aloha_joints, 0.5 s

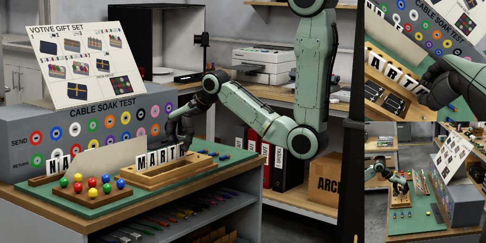R joints 3 -7 127 -5 -82 6, 511 -20 94, 2 -1 -100, 98 -18 2, 20, tips 19 36 148, 31 75 150, 8 75 150, -13 50 76. Torso joints 727. Base. Camera -462 1568 627, 51 -83 -24, -85 -52 1
[0.052, -0.123, 2.219, -0.083, -1.434, 0.113, 0.17, 0.019, 0.036, 0.148, 0.031, 0.075, 0.150, 0.008, 0.075, 0.150, -0.013, 0.050, 0.076, 0.727, 0.000, 0.000, 0.000]

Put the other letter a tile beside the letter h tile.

[0.036, -0.072, 2.279, -0.092, -1.546, 0.116, 0.18, 0.019, 0.036, 0.148, 0.030, 0.075, 0.150, 0.008, 0.075, 0.150, -0.013, 0.048, 0.079, 0.727, 0.000, 0.000, 0.000]
